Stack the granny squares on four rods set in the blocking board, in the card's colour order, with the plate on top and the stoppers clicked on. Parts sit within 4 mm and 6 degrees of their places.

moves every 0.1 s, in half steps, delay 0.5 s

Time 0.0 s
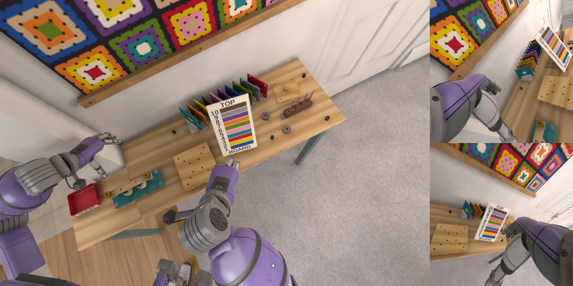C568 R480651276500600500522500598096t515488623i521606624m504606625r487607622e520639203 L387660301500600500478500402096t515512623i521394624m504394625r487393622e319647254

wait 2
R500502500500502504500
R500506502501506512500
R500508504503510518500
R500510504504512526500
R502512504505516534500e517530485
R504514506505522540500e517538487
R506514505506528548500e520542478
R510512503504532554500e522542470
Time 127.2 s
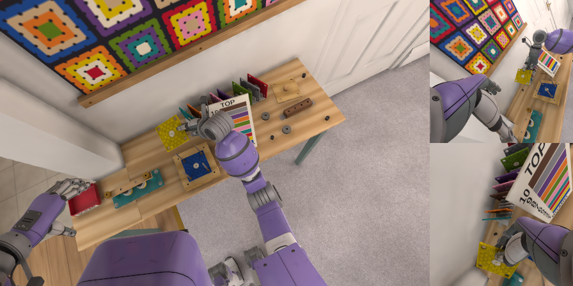C568 R442679329404527503527589538002t515537624i524554625m506555625r490542556e512691269 L393629260493598516483514403096t515512623i521394624m504394625r487393622e356634186

R534528456466496510500e551512479
R524534469475496507500e545510480
R515540482485498504500e529510480
R505534493
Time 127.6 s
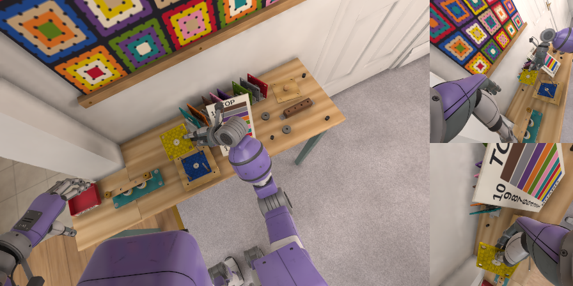C568 R447682322401517500516596522002t515537624i524554625m506555625r490542556e520696264 L393629260493598516483514403096t515512623i521394624m504394625r487393622e356635186

hold
hold
hold
hold
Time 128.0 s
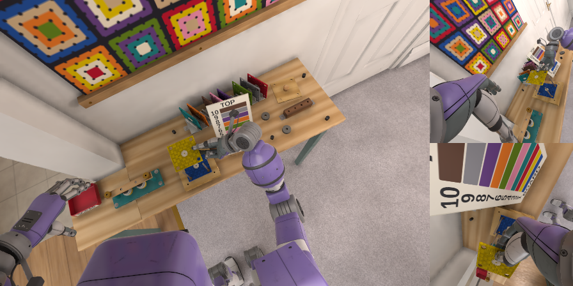C568 R453688313401509495509600501002t515537624i524554625m506555625r490542556e529699259 L393629260493598516483514403096t515512623i521394624m504394625r487393622e356634186

hold
hold
R500514500498500498500
R500526500499500494500
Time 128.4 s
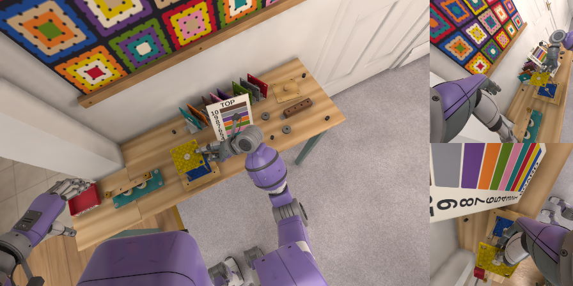C568 R453691313401509494509600500002t515537624i524554625m506555625r490542556e529700258 L393629260493598516483514403096t515512623i521394624m504394625r487393622e356634186

R500530500499500494500
R500526500
R500526500501500496500
R500530500501500494500
R500538500506500489500
R498546500509500481500
R496550497509500477500
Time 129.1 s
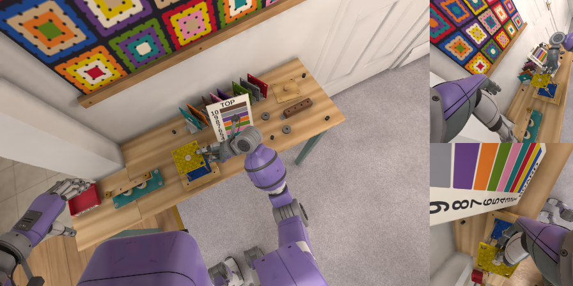C568 R453696313401512494512599500002t515537624i524554625m506555625r490542556e529700257 L393629260493598516483514403096t515512623i521394624m504394625r487393622e356634186

R498548498509500477500
R498540500509500481500
R498526500506500487500
R498512500
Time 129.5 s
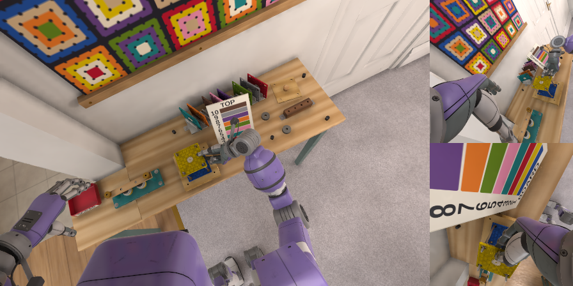C568 R453705313402520495520598503002t515537624i524554625m506555625r490542556e530701256 L393629260492598516483514403096t515512623i521394624m504394625r487393622e356634186

hold
hold
hold
hold
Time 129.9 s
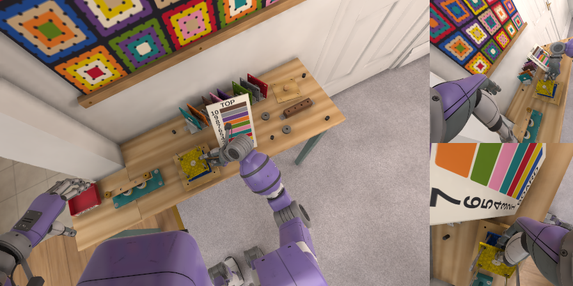C568 R453714313406533496533594508002t515537624i524554625m506555625r490542556e530701255 L393629260492598516483514403096t515512623i521394624m504394625r487393622e356634186

hold
hold
R498500498
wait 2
R498500500
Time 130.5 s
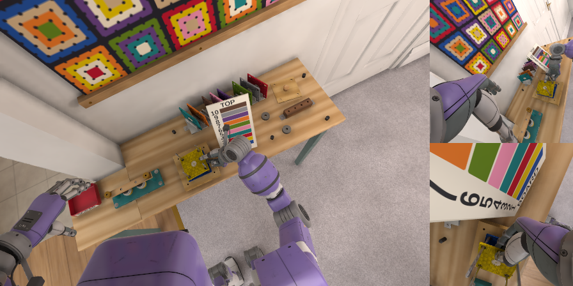C568 R453715313406534496534594509002t515537624i524554625m506555625r490542556e530701255 L393629260493598516483514403096t515512623i521394624m504394625r487393622e356634186

hold
Rt501511497i499494498m500495498r500501500
Rt500504499i500498499m500498499
Rt500499500i500501500m500501500r500499500
Rt500499500i500501500m500501500r500499500
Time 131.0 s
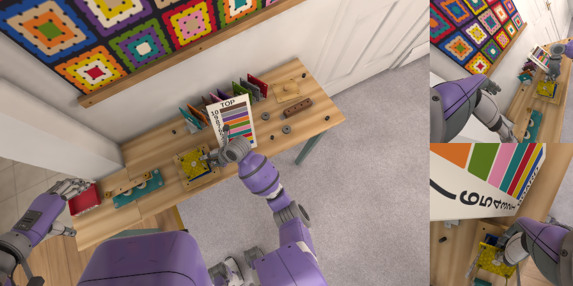C568 R452715313406534496534594509002t515537624i524554626m506555625r490542556e530701255 L393629260492598516483514403096t515512623i521394624m504394625r487393622e356634186

Rt500498500i499502500m500502500
Rt500498500i500502500m500502500
Rt500497500i500503500m500503500
Rt500499500
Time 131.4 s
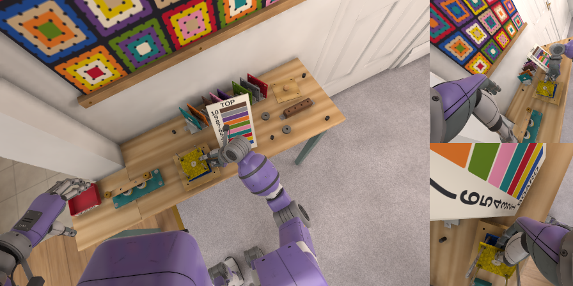C568 R452715313406534496534594509004t515537624i524555626m506555626r490543556e530701255 L393629260492598516483514403096t515512623i521394624m504394625r487393622e356634186

hold
hold
hold
hold
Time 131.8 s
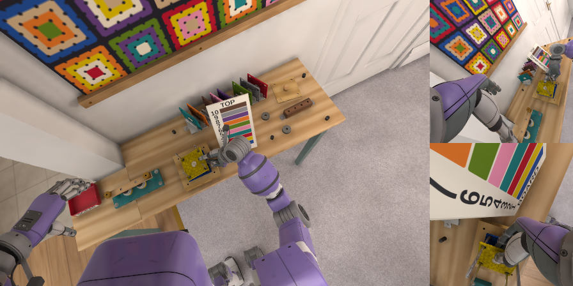C568 R452715312406534496534594509008t515534624i524557626m506558626r490542556e530701255 L393629260493598516483514403096t515512623i521394624m504394625r487393622e356634186

Rt500501500
Rm499500500
R502500500
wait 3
R511500506m501500500
R523500509
R523500509
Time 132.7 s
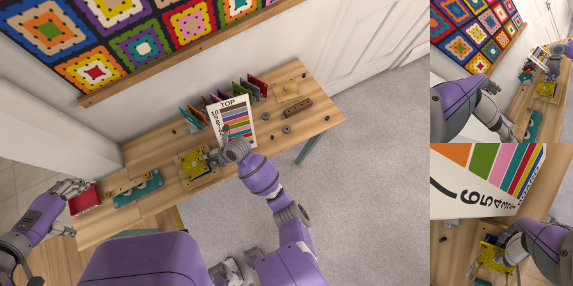C568 R452715313406534496534594509010t515535624i524559626m505559626r490542556e530701255 L393629260493598516483514403096t515512623i521394624m504394625r487393622e356634186

R517498508
R515498508
R519494507
R536478501504500497500
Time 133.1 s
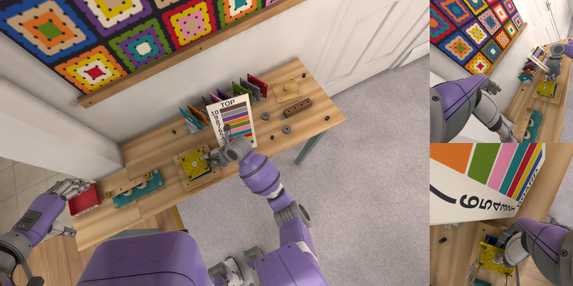C568 R455715313406534496534594509010t515535624i524559626m506559626r490542556e532701255 L393629260493598516483514403096t515512623i521394624m504394625r487393622e356634186

R553458497511502491500t500499500i500501500m500501500r500499503
R570450503518502484500r500499505
R580448517525500479500r500499505
R581450527529498478500r500499506
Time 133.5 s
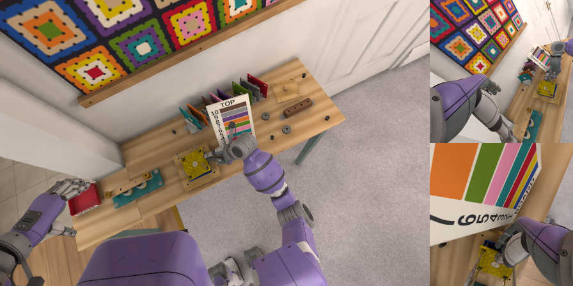C568 R459713315406535496534594509010t515535624i524559626m506559626r490542556e534700256 L393629260493598516483514403096t515512623i521394624m504394625r487393622e356634186

R580454533531500478500r500499505
R582458537531500478500r500500504
R580462537531498478500
R578464539531498478500
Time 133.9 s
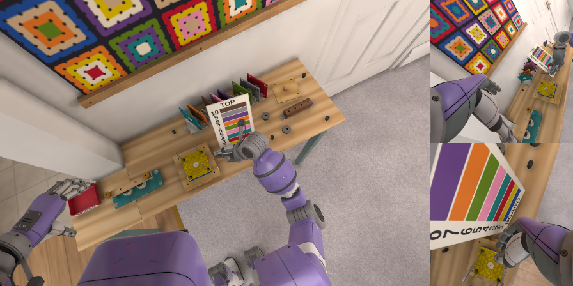C568 R473705317410544502544588520012t515534624i524560626m506560626r490541560e544697257 L393629260493598516483514403096t515512623i521394624m504394625r487393622e356634186

R579466541531500478500
R575472544531500478500
R570482548529500480500e544472490
R556496548524498483500
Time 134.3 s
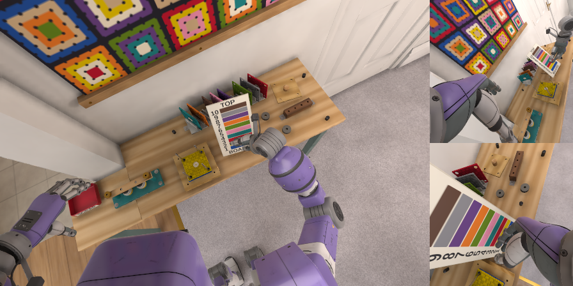C568 R490696324419556513557573539012t515534624i524560626m506560626r490540566e555690258 L393629260493598516483514403096t515512623i521394624m504394625r487393622e356634186

R539508542520498487500
R527518538516500488500
R523522541516500488500
R527534556520498487500
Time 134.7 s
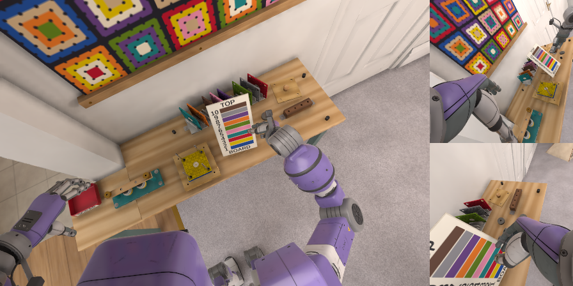C568 R507690334428564526566552554012t515534624i524560626m506560626r490540566e565684257 L393629260493598516483514403096t515512623i521394624m504394625r487393622e356634186

R535544569526498483500
R538554576529498482500
R540556580531498480500
R539556582531498480500
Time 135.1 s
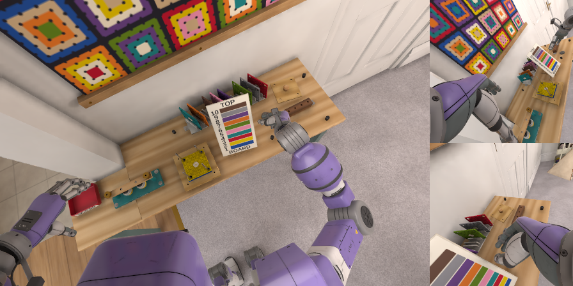C568 R514693344434567534570538561012t515534624i524560626m506560626r490540566e568683255 L393629260493598516483514403096t515512623i521394624m504394625r487393622e356634186

R537554582531500480500e470512516
R524548576526500483500e460512525
R507544570522500487500
R487528553513500492500
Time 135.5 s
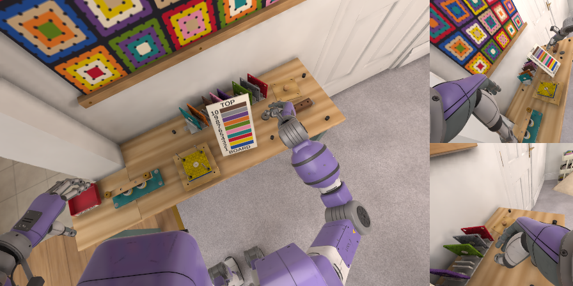C568 R522704360442567546572516568012t515534624i524560626m506560626r490540566e566685255 L393629260492598516483514403096t515512623i521394624m504394625r487393622e356634186

R475512535
R479500517
R491500507
hold
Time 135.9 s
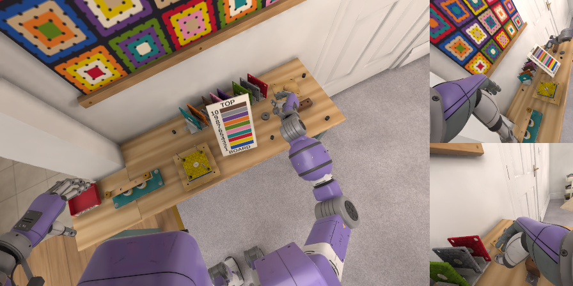C568 R528714377450564558572494570012t515534624i524560626m506560626r490540566e557688260 L393629260492598516483514403096t515512623i521394624m504394625r487393622e356634186

R500500500
hold
hold
hold
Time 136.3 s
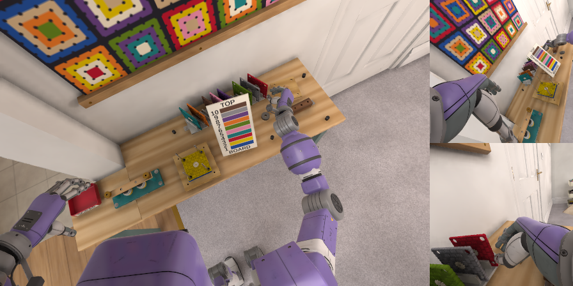C568 R525716382451564559572491569012t515534624i524560626m506560626r490540566e552688264 L393629260492598516483514403096t515512623i521394624m504394625r487393622e356634186

R489498509
R476498515
R471498520
R475500519
R486500512
R495500503
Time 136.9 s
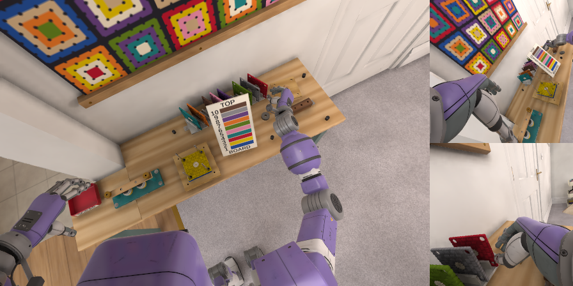C568 R524715382451564559572491569012t515534624i524560626m506560626r490540566e551688264 L393629260493598516483514403096t515512623i521394624m504394625r487393622e356634186

hold
hold
Rt500503500i500496500m500496500
Rt500505500i500494500m500494500
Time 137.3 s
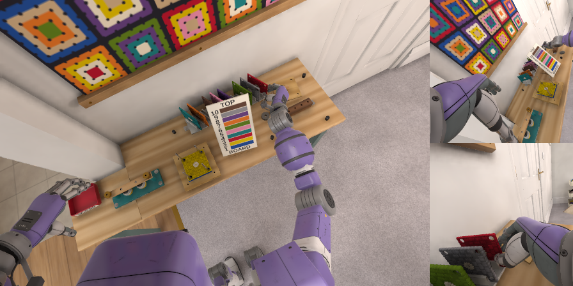C568 R519715386451564559572491569012t515534624i524560626m506560626r490540566e545688268 L393629260492598516483514403096t515512623i521394624m504394625r487393622e356634186

Ri500494500m500494500
Rt500505500i500493499m500494499
Rt501504499i499497499m500498499
Rt501510496i498496498m500496497r500500498
Rt502516494i498494497m499494496r500500497
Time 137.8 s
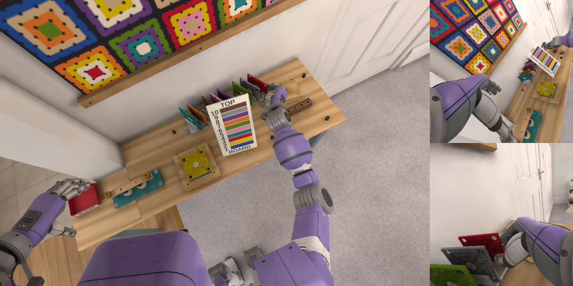C568 R519715386451564559572491569006t515536624i524557626m506557626r490540566e545688268 L393629260493598516483514403096t515512623i521394624m504394625r487393622e356634186

hold
R500496500t502515495i499492497m499493497r500500497
R500482500r500500497
R500460500
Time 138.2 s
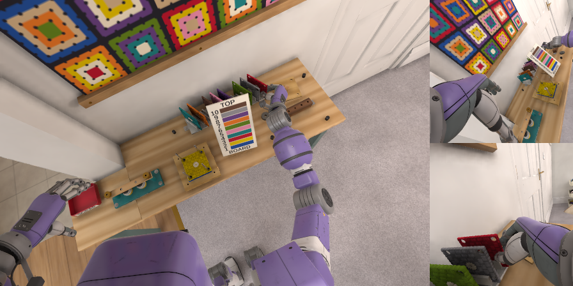C568 R519715386451564559572491569004t515536625i524555626m507555626r490540566e545688268 L393629260493598516483514403096t515512623i521394624m504394625r487393622e356634186

R498432500r500501497
R496414499503498496500e522476513
R492416501508496485500e520474513
R484424500511492475500r500501497
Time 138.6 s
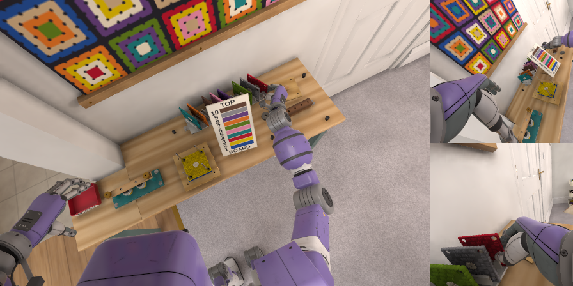C568 R519715386451564559572491569002t515538624i524554625m506555625r490540562e546688268 L393629260493598516483514403096t515512623i521394624m504394625r487393622e356634186

R476436497514490470500
R475446495514488468500
R473448494515486466500
R471452492515486466500
